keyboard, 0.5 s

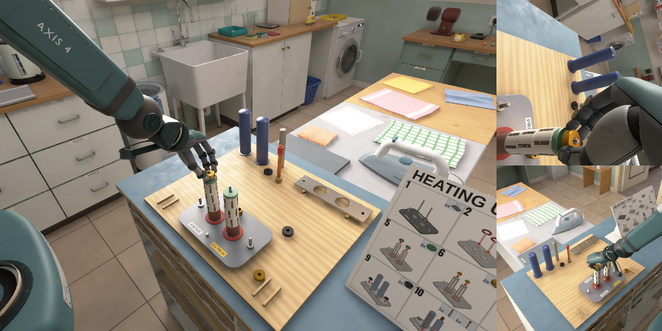R -103 408 522, 37 93 -8, 20 0 98, 17, tips 16 28 124, 23 61 125, 6 61 125. Base. Camera 592, -1 60 80, 100 2 0

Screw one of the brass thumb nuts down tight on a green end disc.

> d1 i7 e21 j15 x16 thumb 0 3 -2 index 0 1 1 middle 0 -1 0
